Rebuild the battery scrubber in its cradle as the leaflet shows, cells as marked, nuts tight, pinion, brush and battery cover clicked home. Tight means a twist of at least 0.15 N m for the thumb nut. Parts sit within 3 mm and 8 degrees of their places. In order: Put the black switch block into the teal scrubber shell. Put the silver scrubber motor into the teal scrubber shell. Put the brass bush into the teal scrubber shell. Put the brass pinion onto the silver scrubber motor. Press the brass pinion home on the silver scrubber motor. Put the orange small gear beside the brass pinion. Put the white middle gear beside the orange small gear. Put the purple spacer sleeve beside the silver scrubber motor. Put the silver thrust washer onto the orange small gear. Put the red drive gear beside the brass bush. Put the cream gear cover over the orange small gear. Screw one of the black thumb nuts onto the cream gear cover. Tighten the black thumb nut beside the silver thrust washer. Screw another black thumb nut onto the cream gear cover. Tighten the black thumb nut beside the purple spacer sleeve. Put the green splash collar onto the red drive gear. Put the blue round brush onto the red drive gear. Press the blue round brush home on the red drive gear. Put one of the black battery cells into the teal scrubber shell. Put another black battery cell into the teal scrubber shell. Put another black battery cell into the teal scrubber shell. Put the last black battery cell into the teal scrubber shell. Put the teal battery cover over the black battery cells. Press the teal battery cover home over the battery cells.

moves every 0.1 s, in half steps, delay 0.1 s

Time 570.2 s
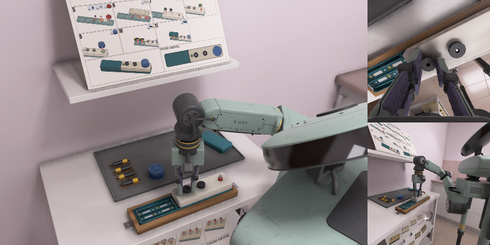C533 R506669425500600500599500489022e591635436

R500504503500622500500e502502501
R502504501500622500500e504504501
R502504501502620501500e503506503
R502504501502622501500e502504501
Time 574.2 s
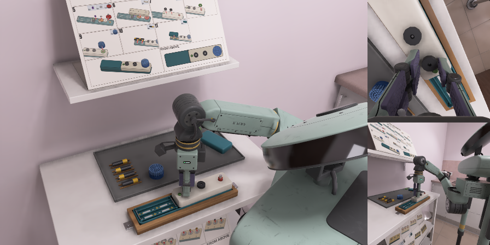C533 R506669425500600500507500400028e589640440

R500500500500376500500e501500498
R500500500500376500500e500500500
R502500501500374500500e500500500
R502500501500374500500e500500500
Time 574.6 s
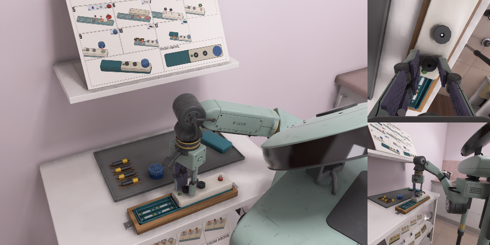C533 R506669425500600500582500442028e589640440

R500502500500378500500e500502500
R500500500500376500500e498498499
R500500500501374498500e497498500
R500500500501376498500e498496499
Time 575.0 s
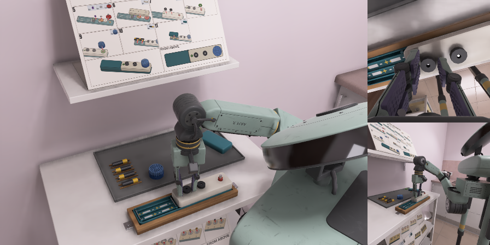C533 R506669425500600500596500526028e589640440

R500500500500374500500e500500500
R500500500500374500500e498508506
R500500500500374500500e484528521
R500500500500382500500e470548535
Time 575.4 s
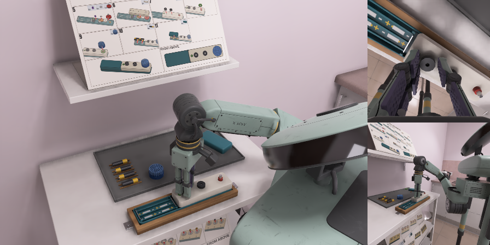C533 R506669425500600500540500592028e589640441

R499500502500424500500
hold
hold
hold
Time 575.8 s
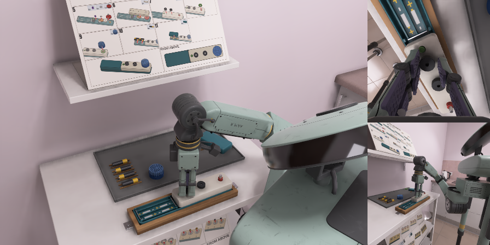C533 R506669425500600500496500600028e585647446

R500500500500500500487
hold
hold
hold
hold
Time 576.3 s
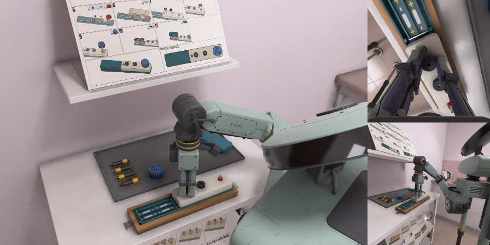C533 R506669425500600500496500600023e584647446

hold
hold
R500500503501500498490
R502500501501528498500
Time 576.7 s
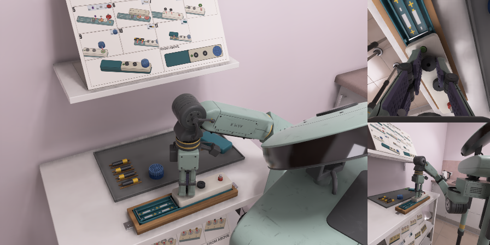C533 R506669425500600500496500600022e584647446

R502500501500574500500e529450464
R502500501500612500500
R502500501500626500500e536434446
R502500501500628500500e518466470
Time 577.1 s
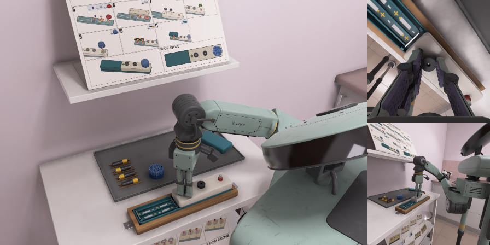C533 R506669425500600500538500593022e589639440

R502500501500626500500e505494494
R502500501500626500500e503502500
R502500501502628501500e503502500
R502500501502626501500e504502498
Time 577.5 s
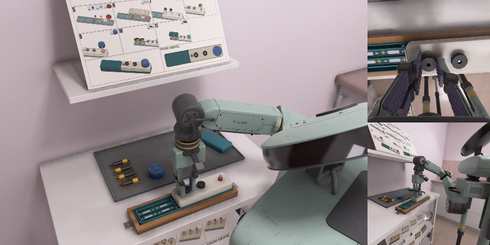C533 R506669425501600500596499528022e591635437

R502500501500624500500e502502501
R502500501500626500500e503500500
R502500501502628501500e503502500
R502500501502628501500e503500497
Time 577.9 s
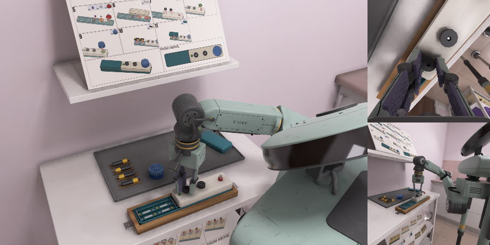C533 R506669425501600500583499444022e591635437

R502500501502628501500e501500498
R500500503502628501500e501500498
R500500503500626500500e499502502
R500500503501626498500e500500500
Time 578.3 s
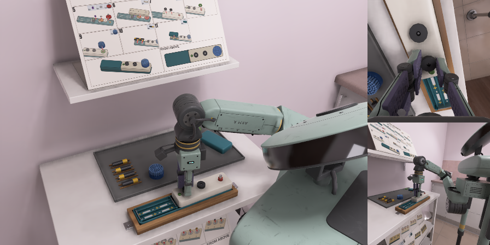C533 R506669424500600500507500400022e591635437

R500500503501626498500e500500500
R500500503503626500500e501498498
R500500503501628498500e500498500
R500500503501628498500e498496499
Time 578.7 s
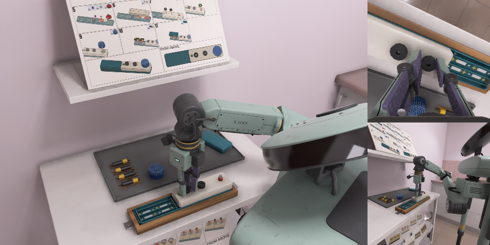C533 R506669425500600499427499431022e591635437

R500500503501626498500e497498500
R500500503501628498500e498496499
R500500503501628498500e500498500
R500500503501628498500e500496497
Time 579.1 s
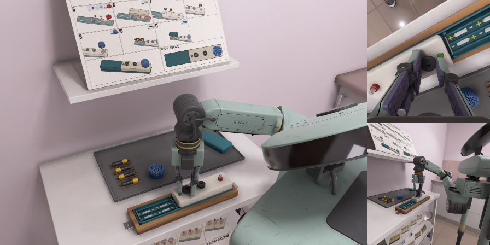C533 R506669425500600499401500513022e591635437

R502500501501626498500e500500500
R502500501501600498500e500496497
R502500501501552498500
hold
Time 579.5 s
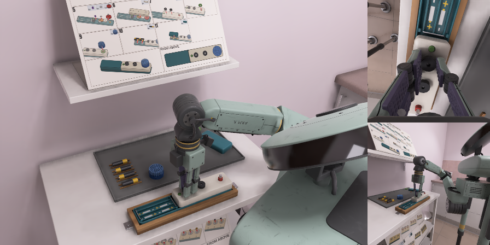C533 R506669425500600500443500582022e591635436

hold
R502500501500500500510
R502500501500500500506
hold
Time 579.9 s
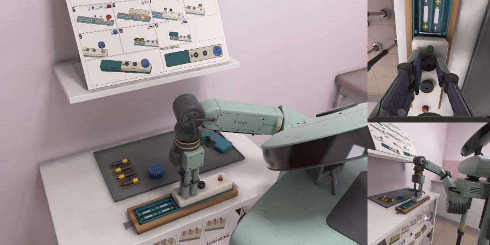C533 R506669425500600500449500586022e592634436

hold
R499500502501492498500
R500500500500450500500e495508509
R500500500500406500500
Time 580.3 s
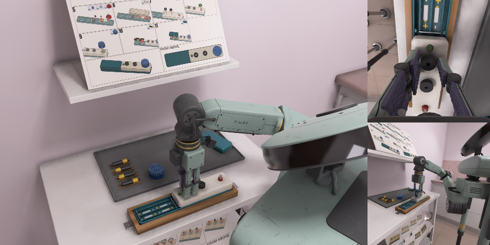C533 R506669425500600500448500585028e591634436

R500500500500380500500e482536530
R497500500500376500500e491516513
R500498500500376500500e496502502
R501498498500376500500e501498498
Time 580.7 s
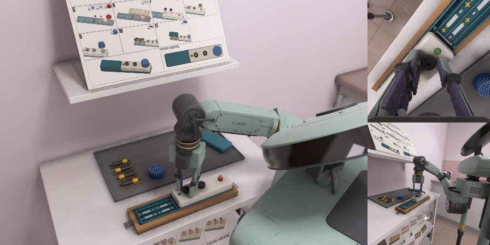C533 R506669425500600500403500526028e589640440

R500500500500376500500e500500500
R500500500500376500500e501498498
R500500500500376500500e500500500
R501500498500374500500e501498498
